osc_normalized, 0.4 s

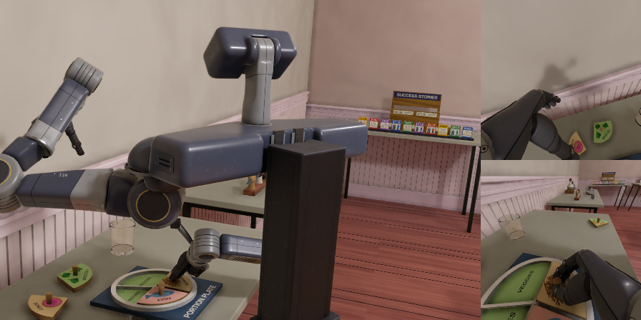R 385 -62 56, 53 30 -80, 47 -88 -2, 9, tips 15 33 125, 25 57 126, 6 57 125, -10 43 56, -22 42 51. L 495 230 434, 20 -26 -94, -80 -60 0, 96, tips 15 12 123, 21 -106 124, 4 -106 125, -13 -107 122, -28 -104 102. Base. Camera -729 762 716, 71 -67 -22, -68 -73 5

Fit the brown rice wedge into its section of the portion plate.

[-0.002, 0.002, -0.010, 0.000, 0.000, 0.000, 1.00, -0.017, -0.095, 0.028, 0.016, 0.056, 0.018, 0.003, 0.037, 0.019, 0.000, 0.000, 0.000, 0.000, 0.000, 0.000, 0.000, 0.000, 0.000, 0.000, 0.000, 0.000, -1.00, 0.000, 0.000, 0.000, 0.000, 0.000, 0.000, 0.000, 0.000, 0.000, 0.000, 0.000, 0.000, 0.000, 0.000, 0.000, 0.000, 0.000, 0.000]
